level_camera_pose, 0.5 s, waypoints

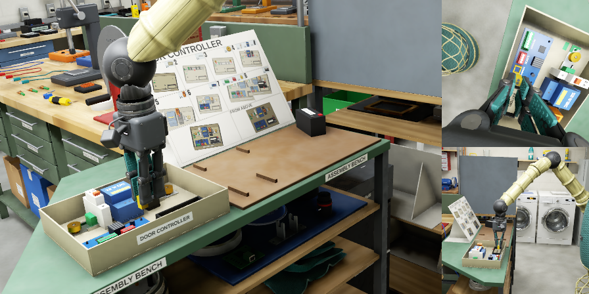R -169 386 849, -2 100 2, -67 -3 74, 11. Camera 487, -3 35 94, 100 10 0
R458597462498600502433497574011

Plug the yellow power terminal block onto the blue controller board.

R456605461500600500436500577000
